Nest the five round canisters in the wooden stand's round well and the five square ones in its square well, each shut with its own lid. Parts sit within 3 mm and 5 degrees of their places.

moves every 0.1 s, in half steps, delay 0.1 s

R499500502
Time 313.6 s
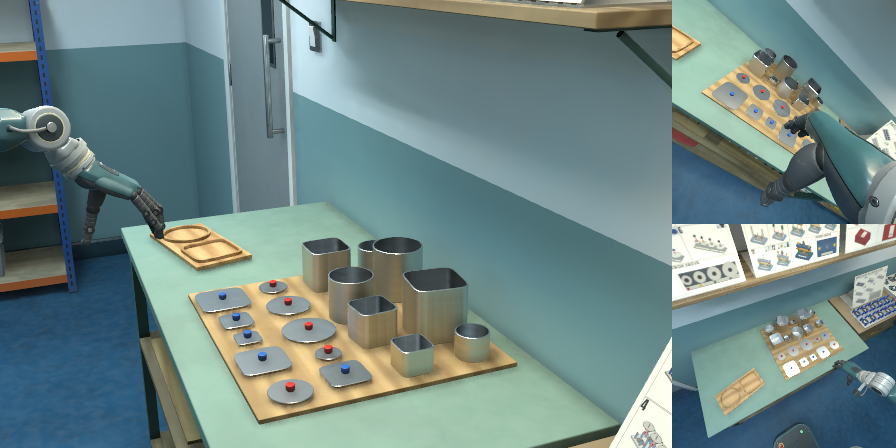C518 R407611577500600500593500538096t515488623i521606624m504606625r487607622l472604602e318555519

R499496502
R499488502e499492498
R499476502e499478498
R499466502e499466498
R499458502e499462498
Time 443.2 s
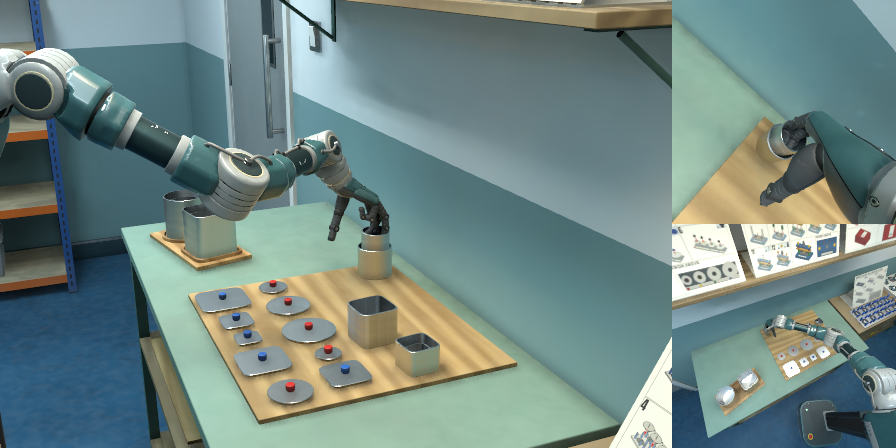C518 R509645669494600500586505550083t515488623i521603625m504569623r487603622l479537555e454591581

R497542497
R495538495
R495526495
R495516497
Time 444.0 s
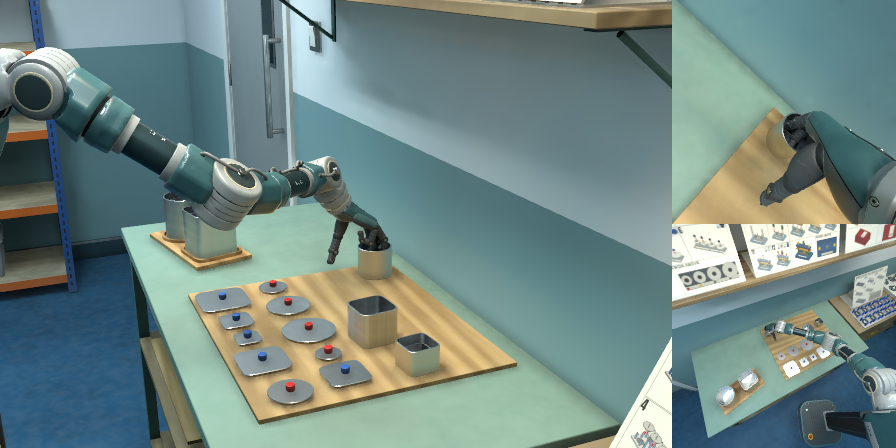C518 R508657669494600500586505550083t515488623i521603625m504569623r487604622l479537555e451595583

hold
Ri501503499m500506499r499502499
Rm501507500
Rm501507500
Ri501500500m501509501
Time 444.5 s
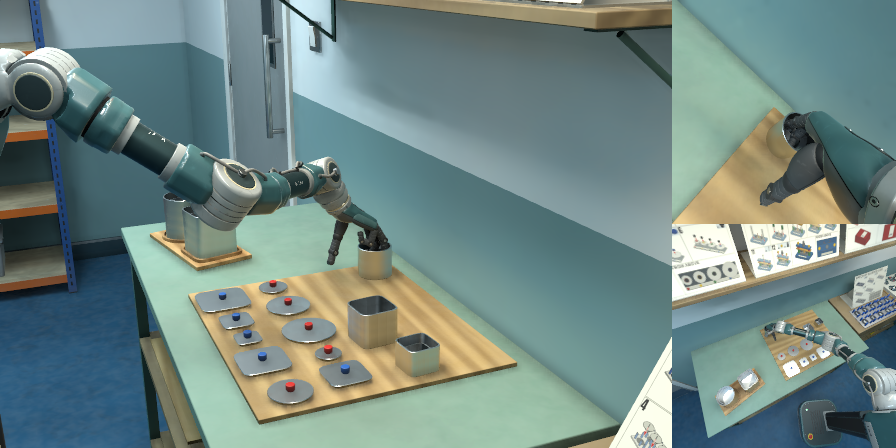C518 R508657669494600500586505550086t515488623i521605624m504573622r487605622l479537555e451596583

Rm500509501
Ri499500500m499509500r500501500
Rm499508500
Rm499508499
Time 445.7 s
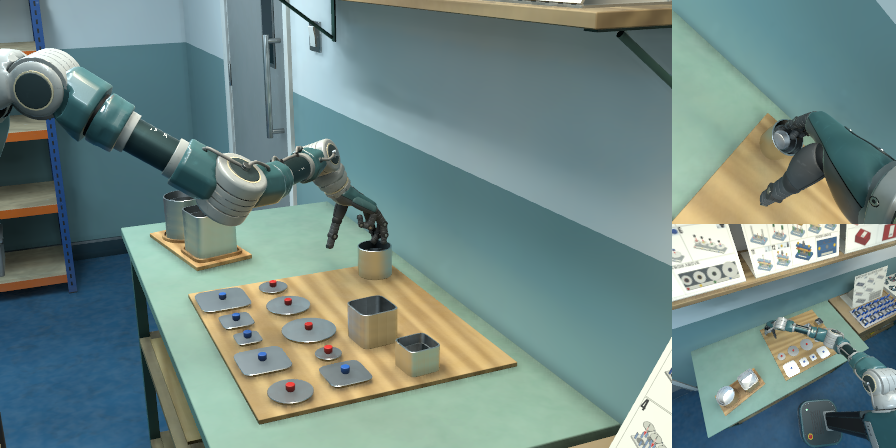C518 R508645668494600500586505550096t515488623i521606624m504592623r487606622l479537555e454592580

R547452492
R537470492
R519484493
R505490497
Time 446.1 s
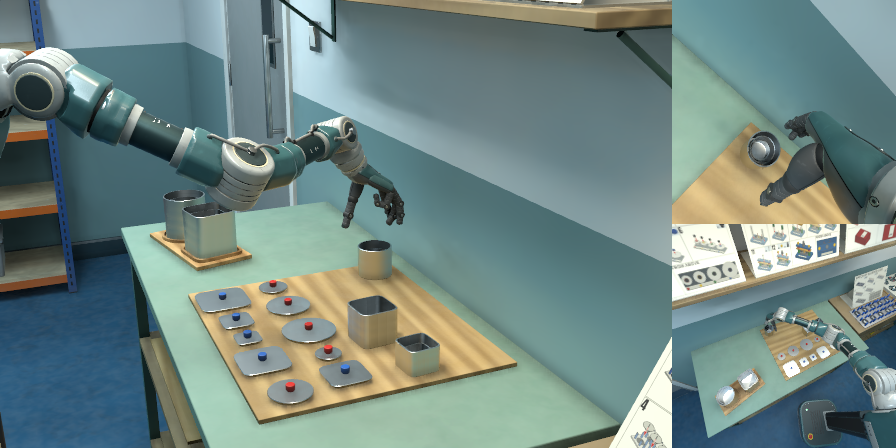C518 R517635667494600500586505550096t515488623i521606624m504591625r487606622l479537555e457586582

hold
hold
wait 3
R495500497
hold
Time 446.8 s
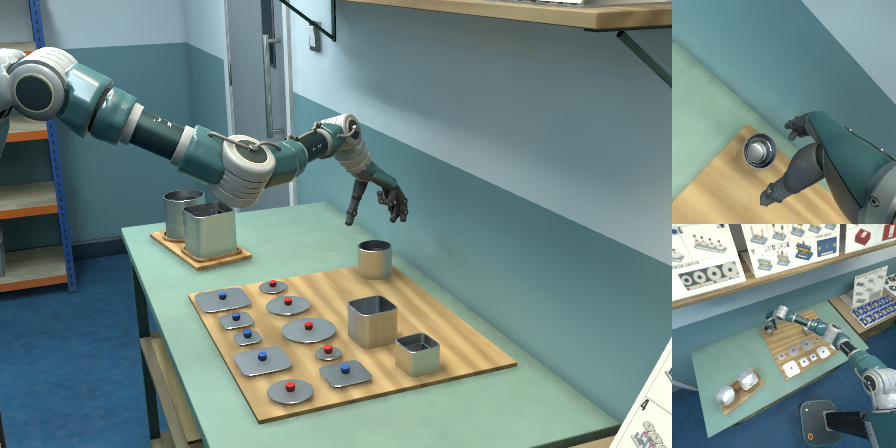C518 R518634667494600500586505550095t515488623i521606624m504591625r487606622l479537555e458585582

hold
hold
R498488484500502500500
R499482465500506500500e508486469
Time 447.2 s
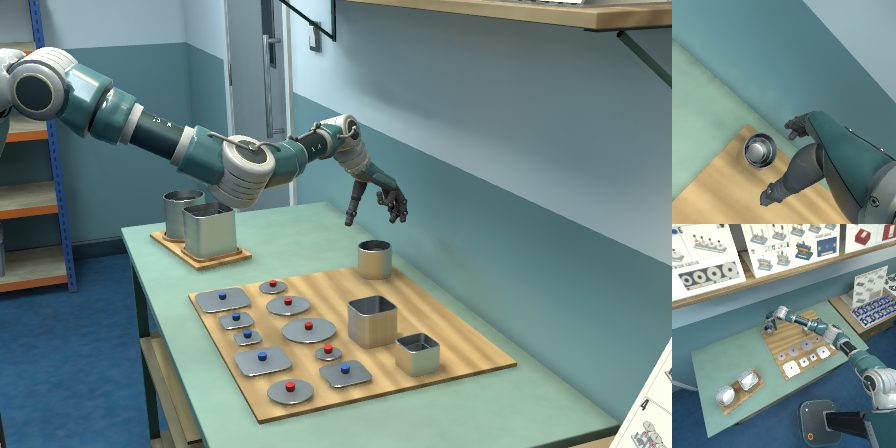C518 R518635667494600500586505550095t515488623i521606624m504591625r487606622l479537555e458585582

R500486436502514499500
R500496411502520499500
R500506397502524499500
R501510392502528499500
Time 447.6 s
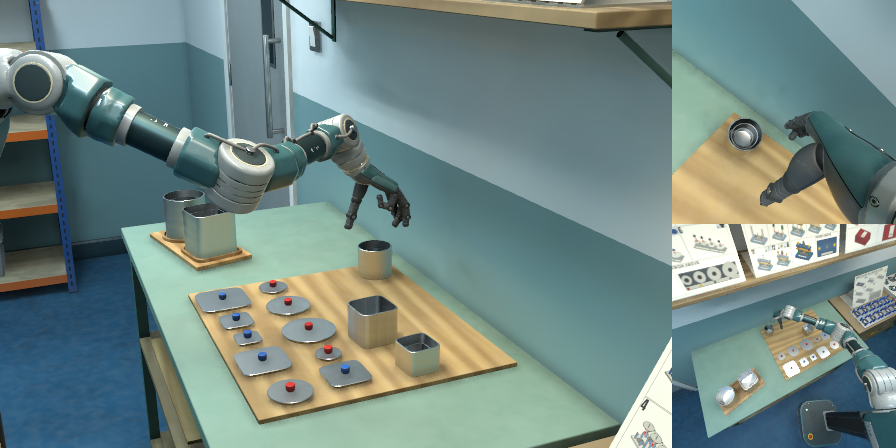C518 R519633652495600502591504540095t515488623i521606624m504591625r487606622l479537555e459584570

R501514392502530499500
R501516392502532499500
R499518393502534499500
R499518393502536499500
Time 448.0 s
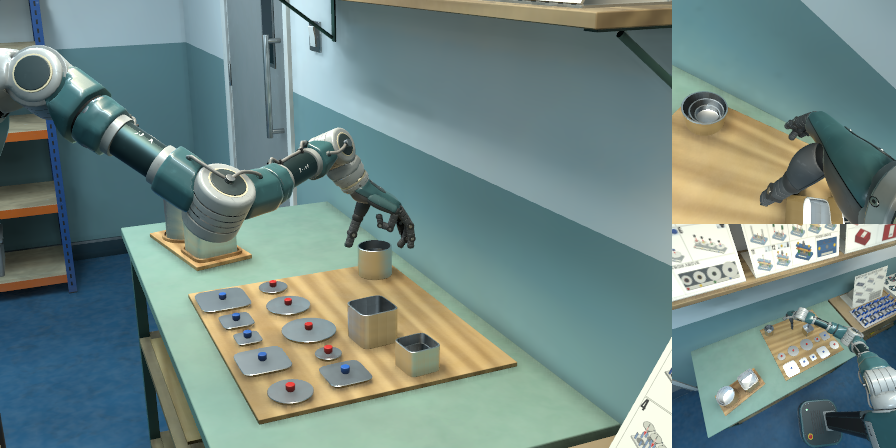C518 R519636630496600505598503519095t515488623i521606624m504591625r487606622l479537555e452590554

R500516395502536499500
R500516395502536499500e463518452
R500518395502534499500e463514454
R500518395502532499500e462514458
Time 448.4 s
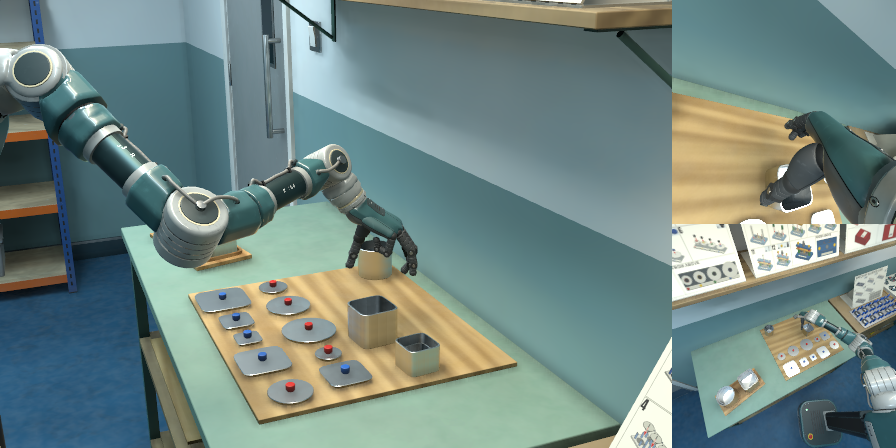C518 R520639607498600508600502492095t515488623i521606624m504591625r487606622l479537555e443596542

R500518395502532499500e461514462
R500518397502530499500e462512466
R499522401502526499500e465508470
R500524411502520499500
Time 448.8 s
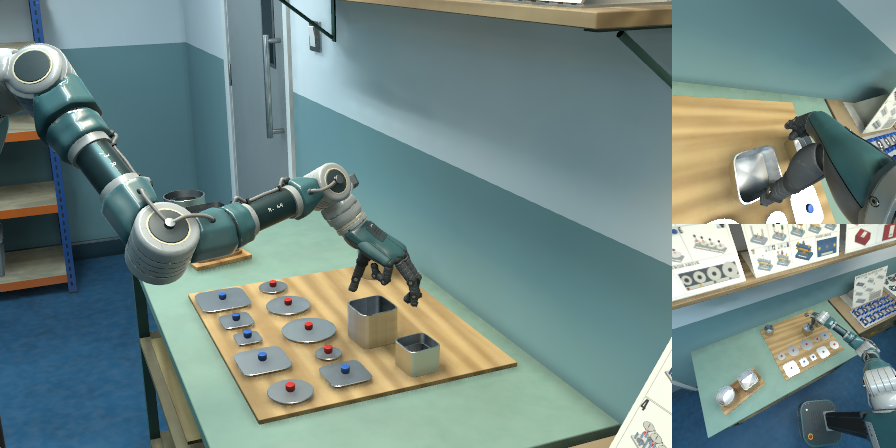C518 R521643584501599511595503470095t515488623i521606624m504591625r487606622l479537555e434599532

R499524434500514500500
R500522461500510500500
R500514484
R497506497
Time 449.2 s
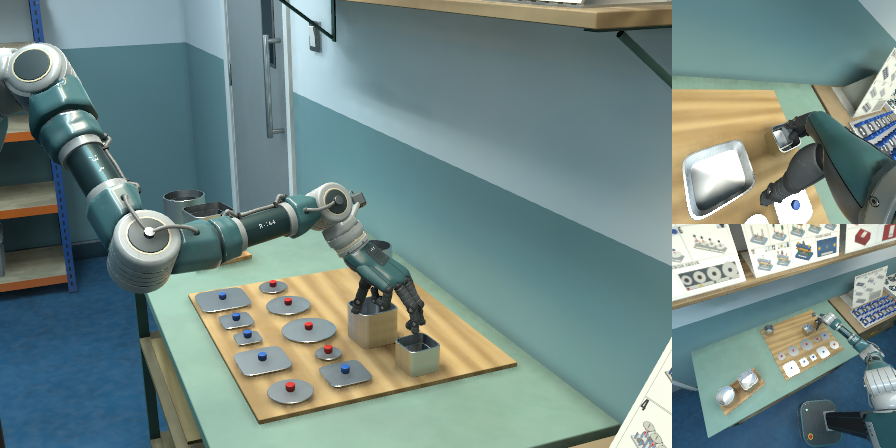C518 R521648571502599512592503460095t515488623i521606624m504591625r487606622l479537555e428601528

hold
R497500503
hold
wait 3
R499498502
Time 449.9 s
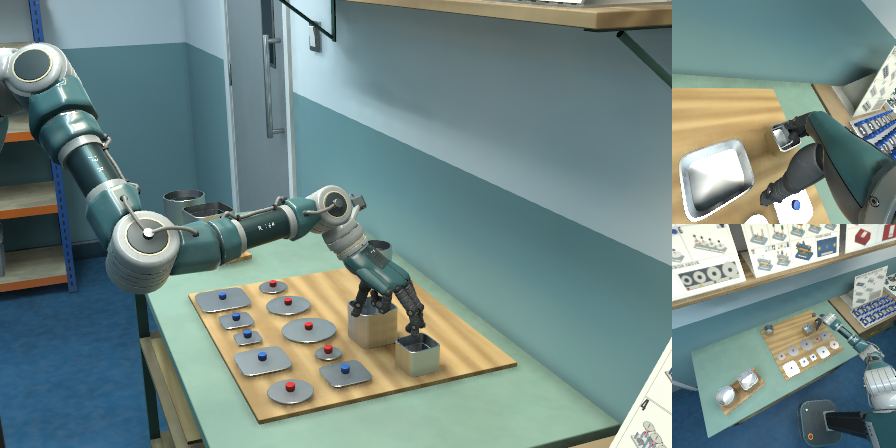C518 R521649571502599511592503461095t515488623i521606624m504591625r487606622l479537555e427601528

R499498504
hold
hold
hold
R496508501500494500500
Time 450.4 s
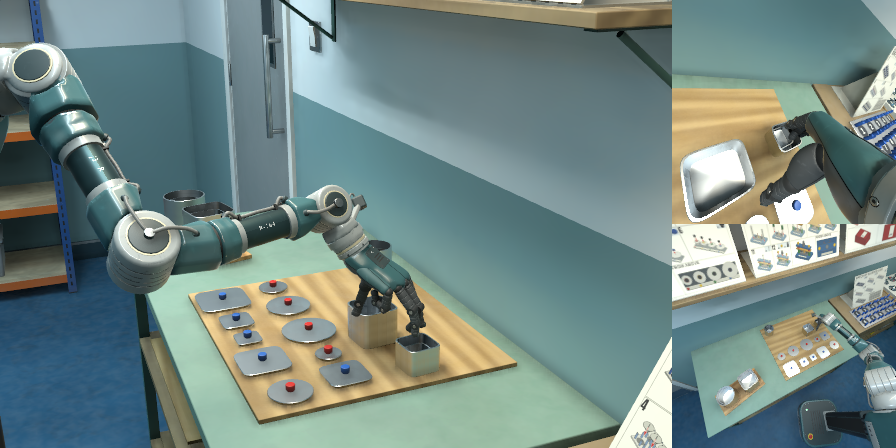C518 R521648572502599511592503461095t515488623i521606624m504591625r487606622l479537555e428601528

R496520501501488502500
R496532499501488502500
R498538499500492500500
R502532499
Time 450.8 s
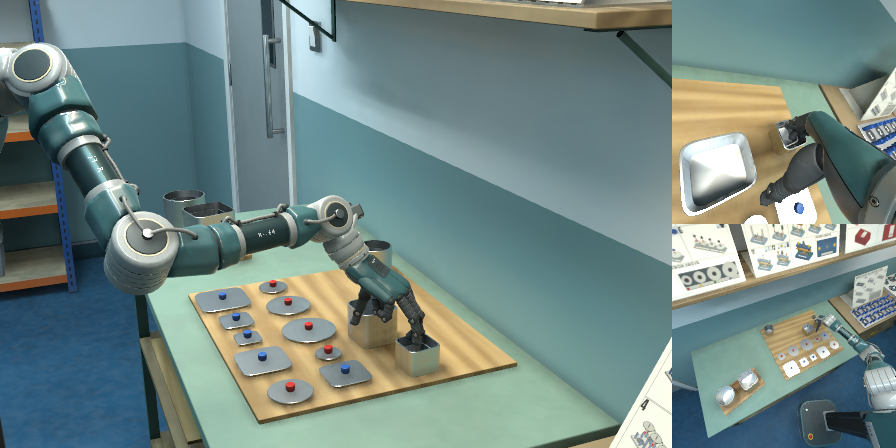C518 R521654572500599512594504467095t515488623i521606624m504591625r487606622l479537555e427601528

R506518498
R506504498
R504500499
hold
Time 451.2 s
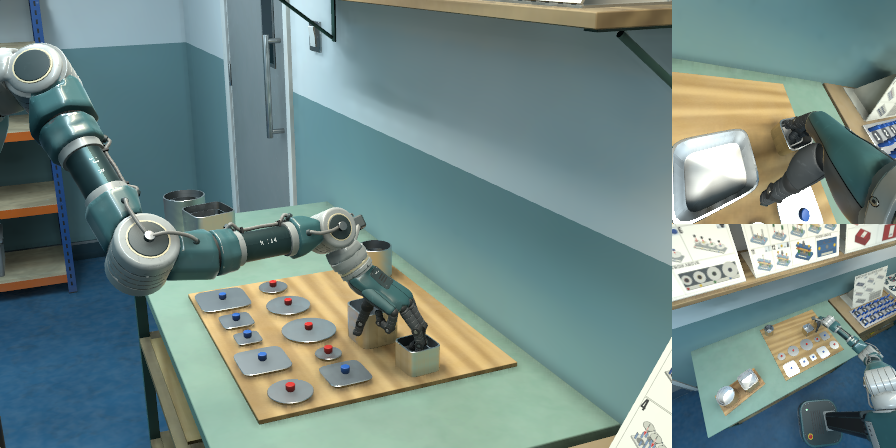C518 R522657571500599512595504468095t515488623i521606624m504591625r487606622l479537555e427602529

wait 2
Rm500491500
Rm499494502
Rm499489499
Rm500489498
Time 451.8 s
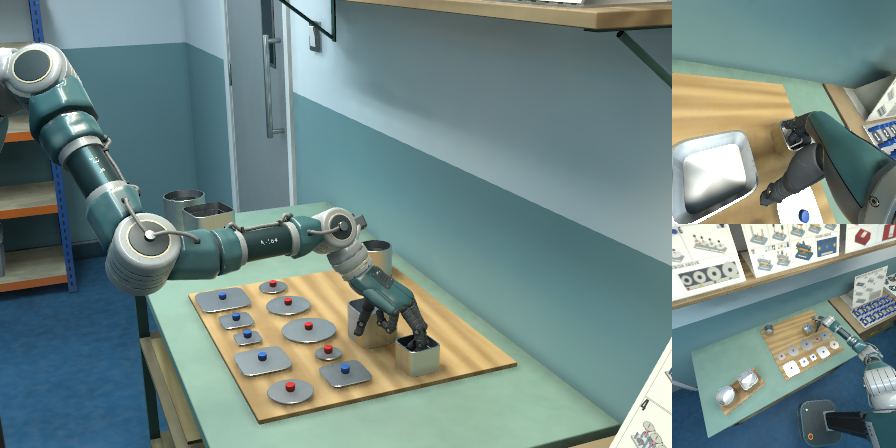C518 R523657571500599512595504468093t515488623i521606624m504585626r487606622l479537555e427602529

Rm501489498
Rm501490497
Rm500490497
Rm500490496
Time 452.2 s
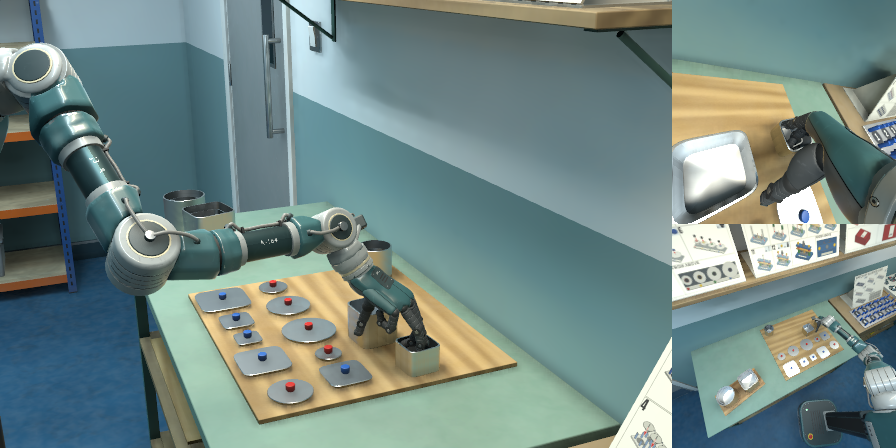C518 R523657571500599512595504468086t515488623i521606624m504573624r487606622l479537555e427602529

Rm500490496
Rm501491496
Rm501491496
Rm501491495
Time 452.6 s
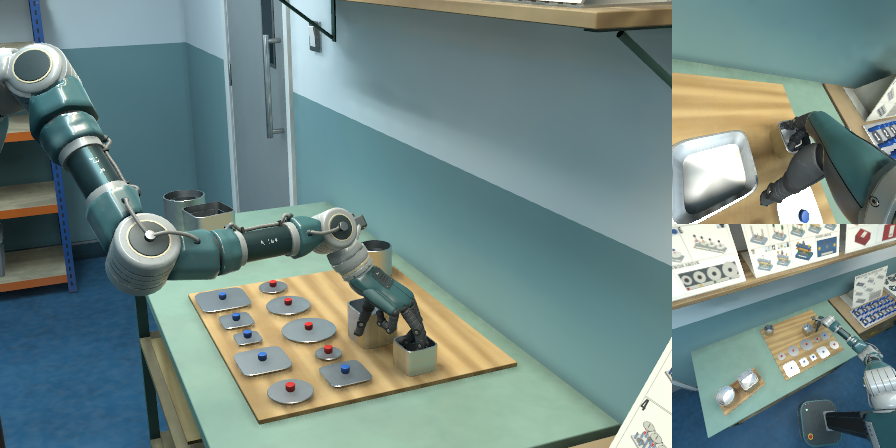C518 R523657571500599512595504468081t515488623i520605624m504564620r487606622l479537555e427602529

Rm500491495r500502499
R497494503m500492496r500503499
R497486503i501503499r500504499
R498478501m501494498
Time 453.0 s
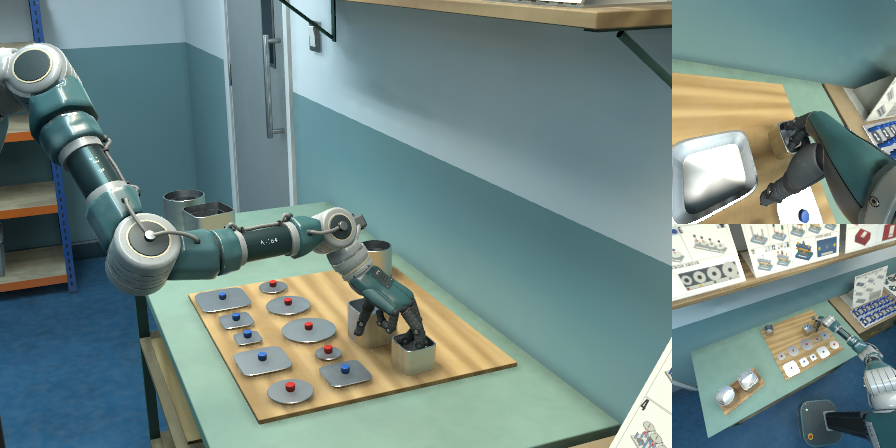C518 R522657571500599512595504468079t515488623i520603625m504561618r488604622l479537555e427602529

R498476501r499504499
R499480502m500495498r498503499
R499488502
R499492502
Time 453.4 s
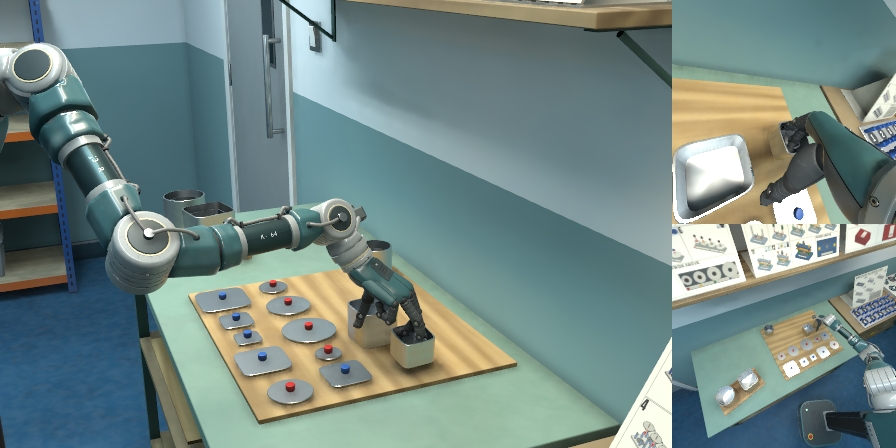C518 R522653571500599512595504468079t515488623i520603625m505560619r489605622l479537555e427601528

Ri502504499
hold
Rr498502500
hold
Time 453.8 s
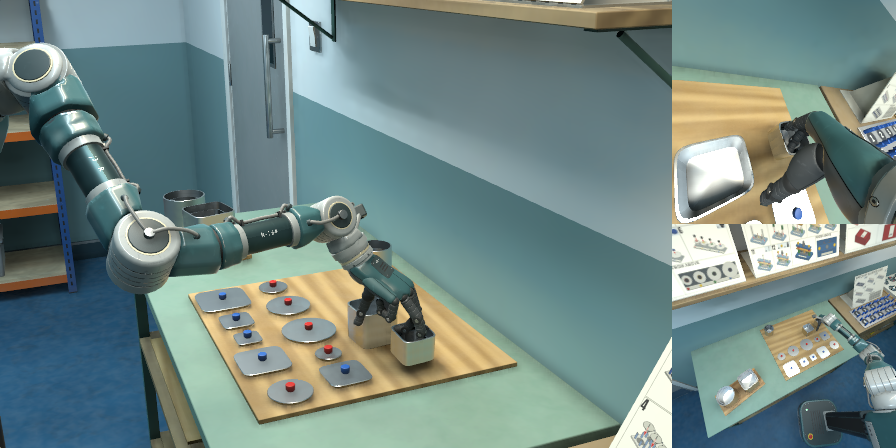C518 R522652571500599512595504468079t515488623i519603625m504560619r489605622l479537555e427601528

R498494501
R497482503498500501500m500496498e511490495
R495466505e513486495
R491450513498498501500e513484495
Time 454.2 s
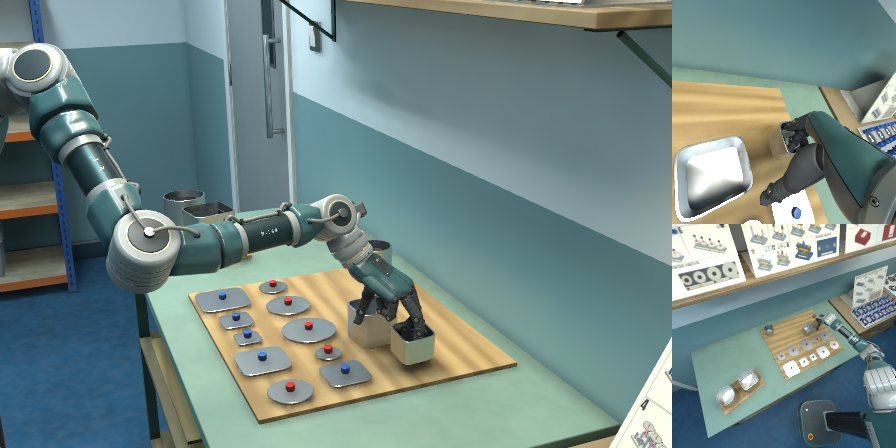C518 R522651571500599511595504468079t515488623i520603625m504561619r488604623l479537555e428600527

R482442527496498499500e515486500
R469442549494498500500e518490508
R458450571494498500500e523494517
R451468583494498500500r498502499
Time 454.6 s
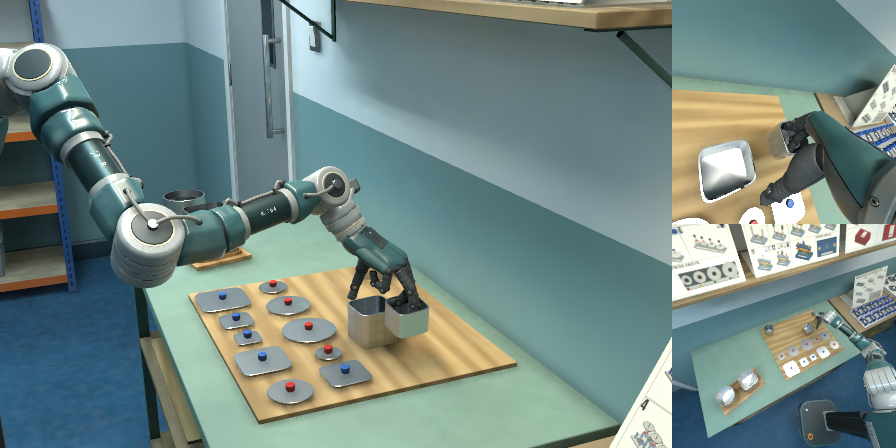C518 R519640577500600509595503469079t515488623i520603625m504561619r488605623l479537555e430597526

R449486583492498502500
R455498574494500502500
R465506557496500501500
R477510537
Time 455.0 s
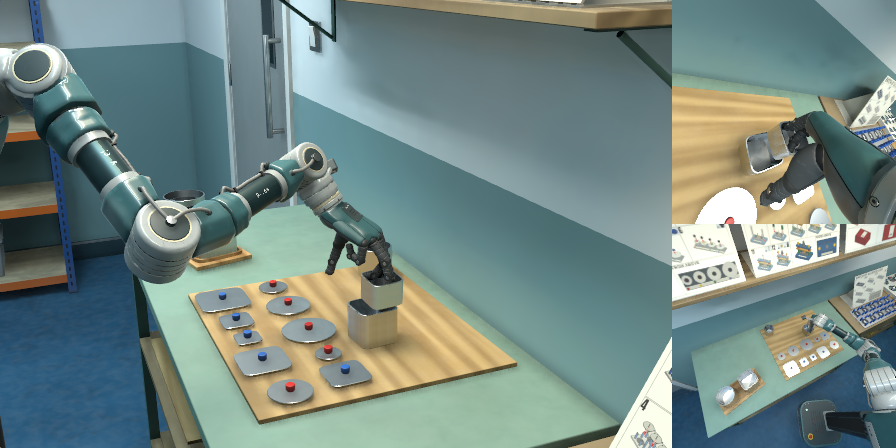C518 R509636593499600504595502470079t515488623i520603625m504561619r488604622l479537555e434599533

R485510520
R492508508
hold
Rm501496499
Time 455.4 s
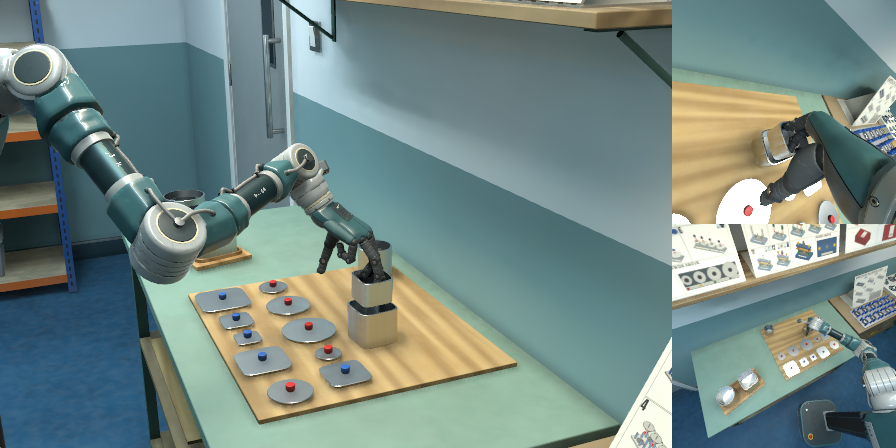C518 R506638599499600503595502470079t515488623i520603625m504561619r488604622l479537555e435600535

hold
hold
Rm500495498
hold
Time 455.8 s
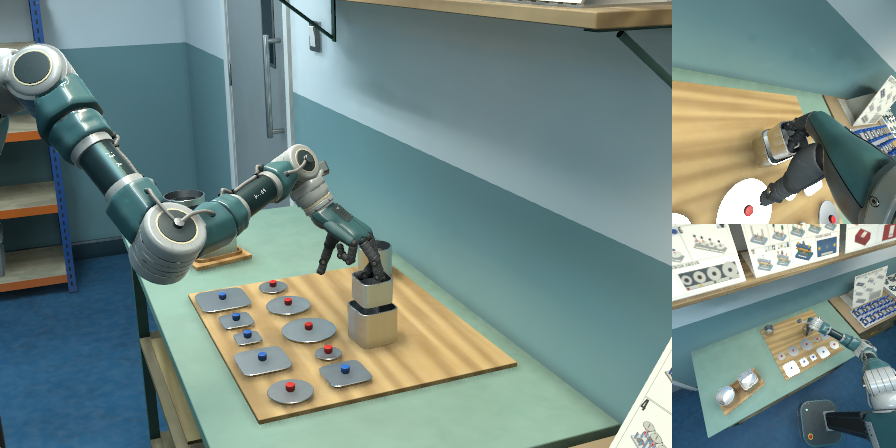C518 R506639599499600503595502470079t515488623i520603625m505561620r488604622l479537555e435600535

R498498499
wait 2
R498508499495498497500i502503499e506492498
R498522499493498498500
R499534498495498497500
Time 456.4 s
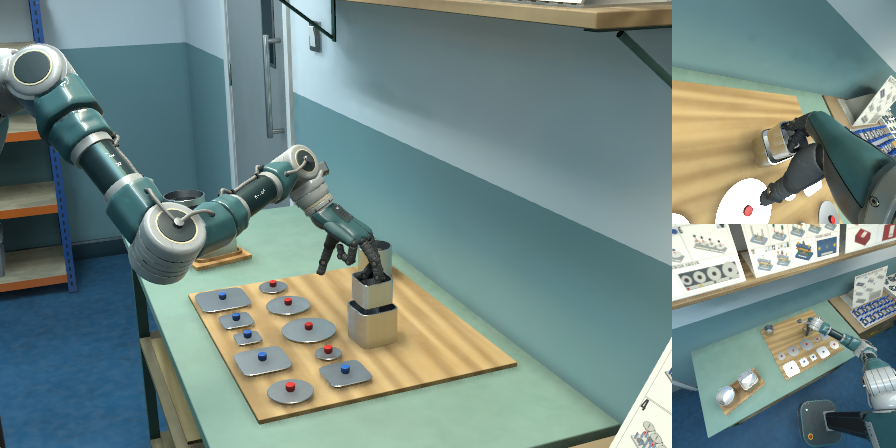C518 R506639598499600502595501470079t515488623i520603625m505561620r488604622l479537555e435600535

R498542501
R498546501r499503499
R498548501
R496544501500500500500
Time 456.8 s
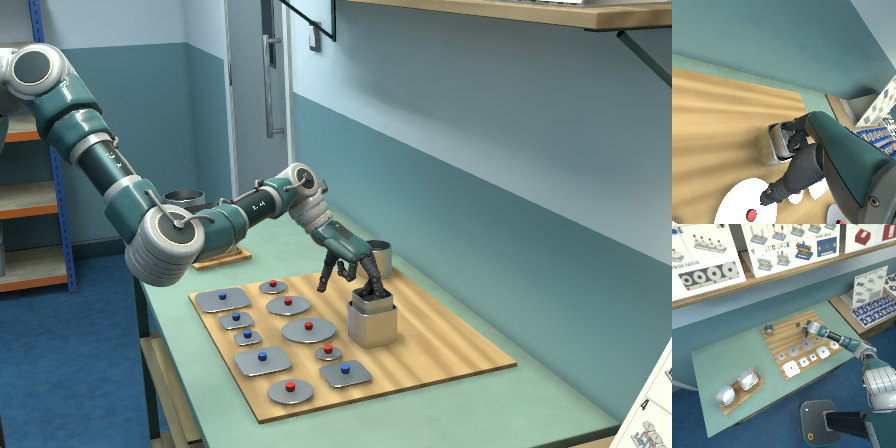C518 R506648598500600500596500471079t515488623i520603625m505561620r488604622l479537555e434602536

R494538502m500496498e498506507
R492528502e501504504
R494516502
R496508499
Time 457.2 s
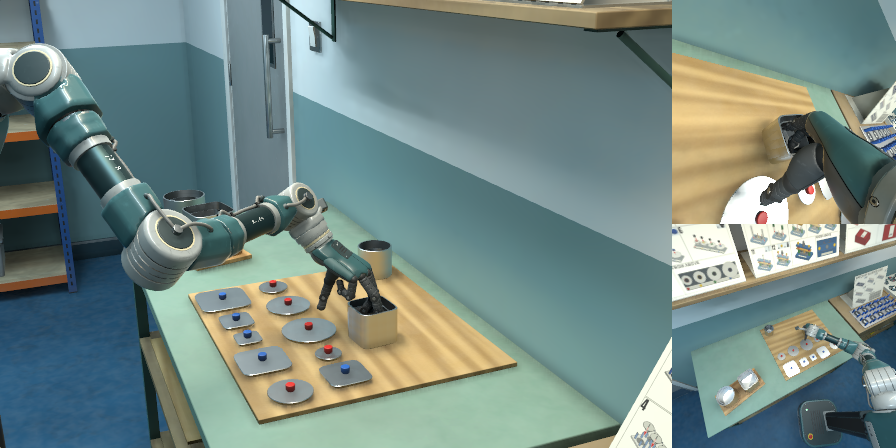C518 R505657598500600500596500471079t515488623i520603625m505561620r488604622l479537555e432604537

R496504499
hold
hold
R498500501
hold
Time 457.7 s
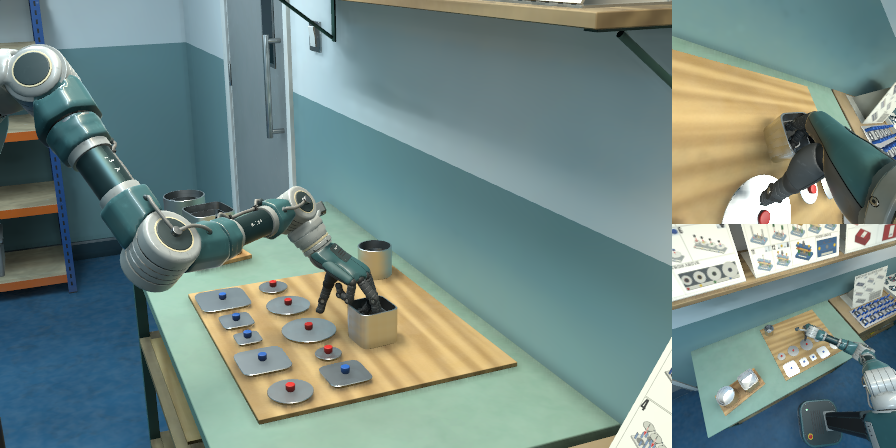C518 R505658598500600500596500471079t515488623i520603625m505561620r488604622l479537555e432604537

Rm501503499r498502500
Rm501505499
Rm501505499
Rm500505499
Rm500507500
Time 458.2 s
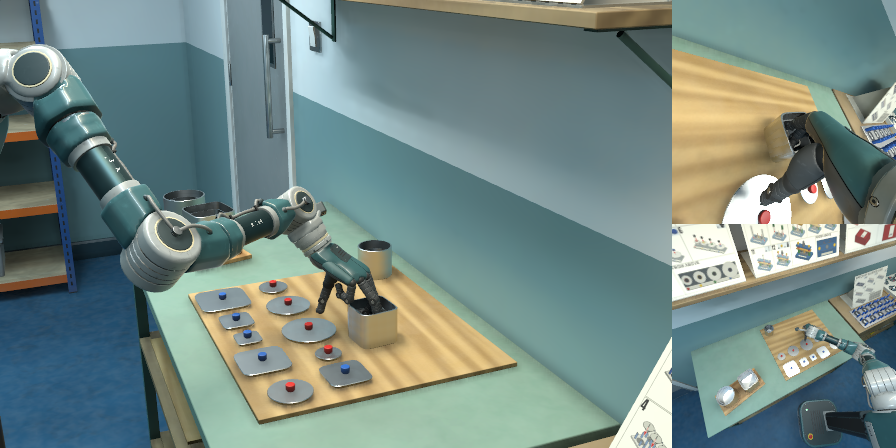C518 R505658598500600500596500471082t515488623i521604625m506566618r487605622l479537555e432604537

Rm500508501r500501499
Rm500508502
Rm500508501
Ri500501500m500508501
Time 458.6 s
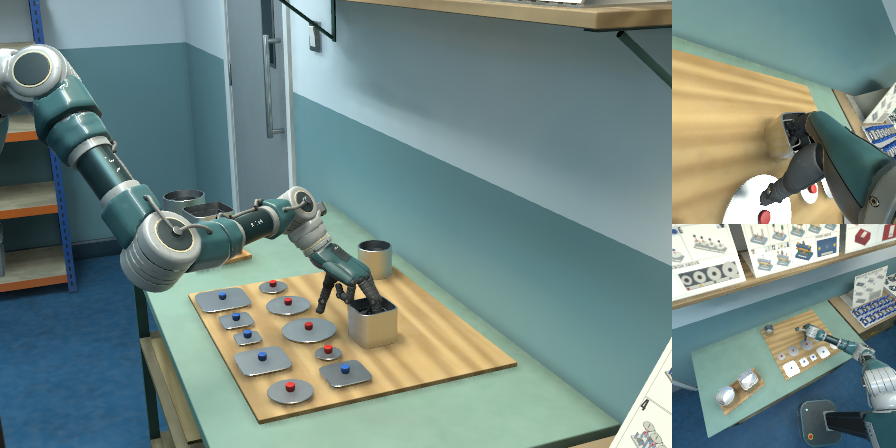C518 R505658598500600500596500471087t515488623i521605625m506575620r487606621l479537555e432604537

Rm500507500
Rm500507500
Rm500507500
Rm500507499
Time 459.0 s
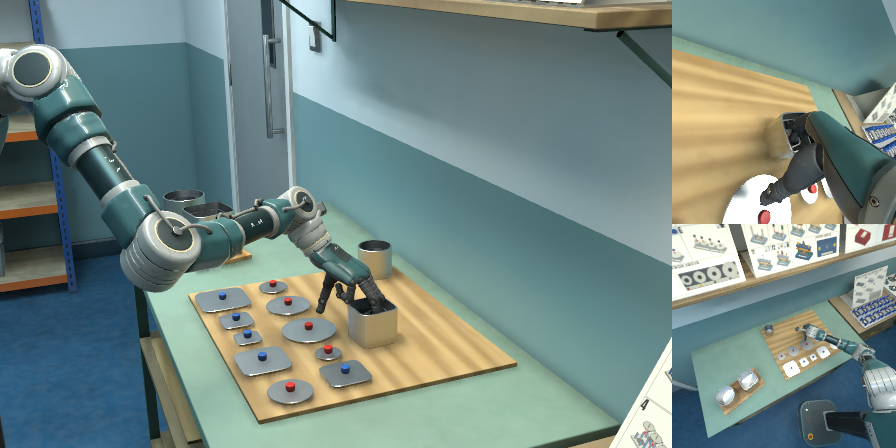C518 R505658598500600500596500471092t515488623i521605624m506584620r487606621l479537555e432604537

R498496501m500507499
R496486501
R494470502
R494450502m499501502
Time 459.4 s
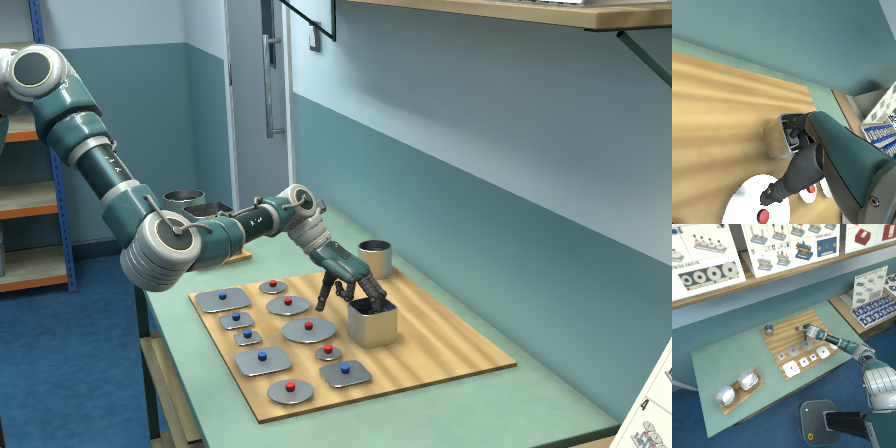C518 R505656598500600500596500471095t515488623i521605624m506592619r487606621l479537555e432604537

R498436499m499497503
R506434490m499495503
R513440480m499497503e515476488
R524450465e512474482
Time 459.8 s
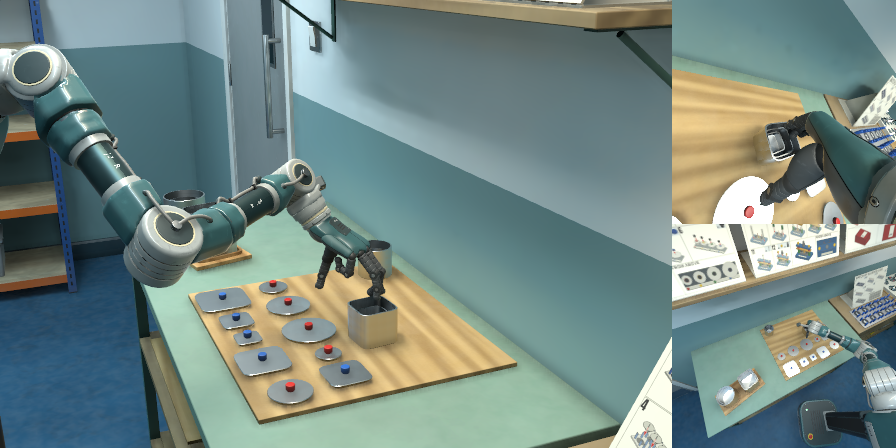C518 R505643597500600500596500471094t515488623i521605624m505589622r487606621l479537555e434601535

R532460455m499501502e507478480
R528472458m500502502e504484484
R520482472
R509490485
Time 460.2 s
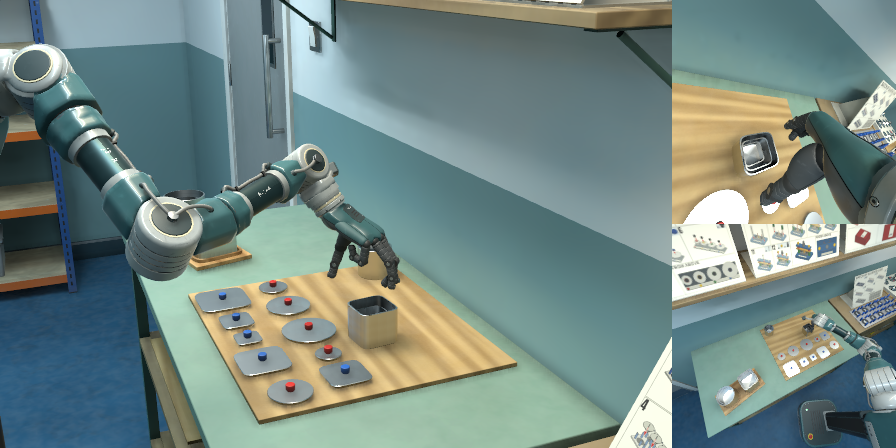C518 R511636588500600500596500471095t515488623i521605624m504590625r487606621l479537555e435597530

R501496496
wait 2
Rm500499500
Ri498500500m500487497r500492502
Ri496500500m500465482r500468498l500500501
